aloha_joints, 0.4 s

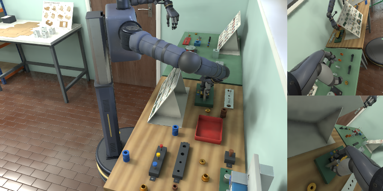R joints 84 52 -114 87 134 -50 -90, 487 -221 885, 1 4 -100, -15 99 4, 9, tips 15 35 124, 24 59 125, 6 58 126, -10 43 56, -22 42 51. L joints 103 90 -98 103 123 -75 -60, 418 400 1093, 0 0 -100, -33 94 0, 57, tips 15 -11 124, 24 -82 125, 6 -83 126, -10 -40 66, -21 -40 59. Torso joints 759. Base. Camera -6 -1329 1672, 9 82 -56, 99 -13 -4
[1.801, 1.565, -1.713, 1.796, 2.145, -1.311, -1.053, 0.59, 0.015, -0.011, 0.124, 0.024, -0.082, 0.125, 0.006, -0.083, 0.126, -0.010, -0.040, 0.066, -0.021, -0.040, 0.059, 1.464, 0.906, -1.993, 1.512, 2.336, -0.874, -1.566, 0.09, 0.015, 0.035, 0.124, 0.024, 0.059, 0.125, 0.006, 0.058, 0.126, -0.010, 0.043, 0.056, -0.022, 0.042, 0.051, 0.759, 0.000, 0.000, 0.000]

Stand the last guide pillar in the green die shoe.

[1.801, 1.565, -1.713, 1.797, 2.145, -1.311, -1.053, 0.59, 0.015, -0.011, 0.124, 0.024, -0.082, 0.125, 0.006, -0.083, 0.126, -0.010, -0.040, 0.065, -0.021, -0.040, 0.059, 1.466, 0.907, -1.993, 1.515, 2.335, -0.874, -1.565, 0.24, 0.015, 0.026, 0.124, 0.024, 0.068, 0.125, 0.006, 0.067, 0.126, -0.010, 0.041, 0.059, -0.022, 0.041, 0.055, 0.759, 0.000, 0.000, 0.000]
